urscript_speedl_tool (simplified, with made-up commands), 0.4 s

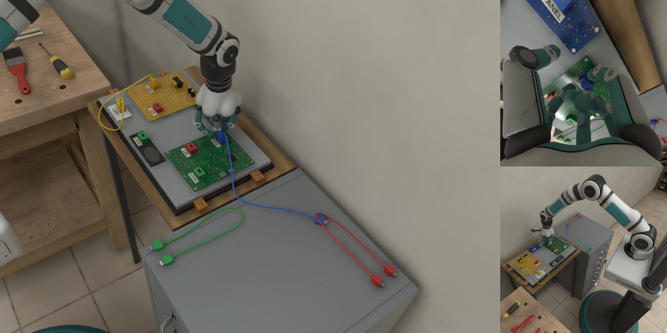R -28 788 824, 2 100 5, 53 3 -85, 55, tips 0 -66 147, 22 -7 147, -9 -15 111, 13 -18 87, -22 -6 147. Base. Camera 853, 5 74 67, 100 -6 0

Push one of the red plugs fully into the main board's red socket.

speedl(in_tool([0.006, 0.017, -0.097, 0.00, 0.02, -0.08]), a=5)
rq_move(164)
set_thumb([0.000, 0.000, 0.000])
set_index([0.000, 0.000, 0.000])
set_middle([0.001, -0.002, -0.006])
set_ring([0.000, 0.000, 0.000])
set_little([0.000, 0.000, 0.000])
set_base([0.000, 0.000, 0.000])
